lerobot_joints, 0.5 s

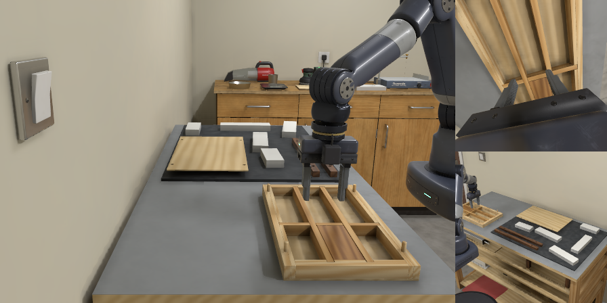R joints -34 47 68 0 64 124, 506 304 84, 1 1 -100, -100 1 -1, 62. Torso joints 514. Base. Camera 721 1138 409, -2 -96 -27, -100 2 1
{"j1.pos": -34.0, "j2.pos": 46.9, "j3.pos": 68.5, "j4.pos": 0.3, "j5.pos": 63.9, "j6.pos": 124.5, "grip.pos": 56, "t1.pos": 514.3, "forward.pos": 0.0, "left.pos": 0.0, "turn_left.pos": 0.0}

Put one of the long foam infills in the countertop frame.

{"j1.pos": -19.6, "j2.pos": 40.6, "j3.pos": 79.9, "j4.pos": 0.1, "j5.pos": 59.4, "j6.pos": 111.0, "grip.pos": 56, "t1.pos": 514.3, "forward.pos": 0.0, "left.pos": 0.0, "turn_left.pos": 0.0}
